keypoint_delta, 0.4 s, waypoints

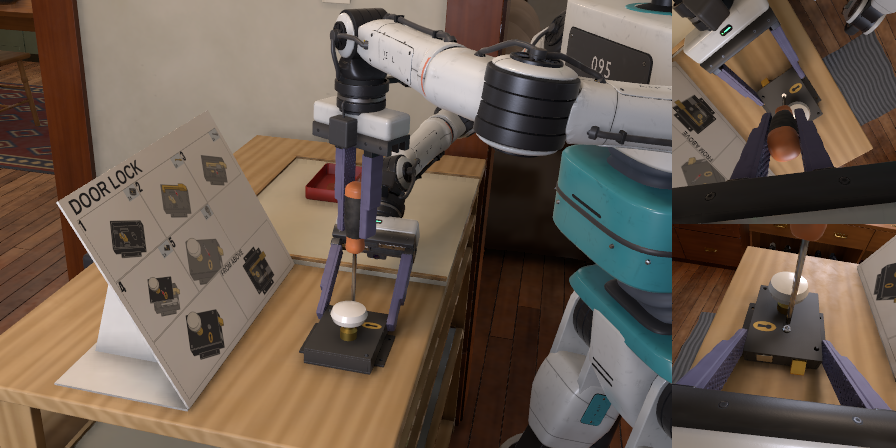R 43 587 994, -22 57 -79, -96 0 27, 95. L 37 429 971, 0 100 0, 75 0 -67, 29. Base. Camera 610, 1 40 91, 100 -2 0

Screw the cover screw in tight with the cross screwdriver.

R500500500490500502510500497 L500505500480499519521499482 B500500500
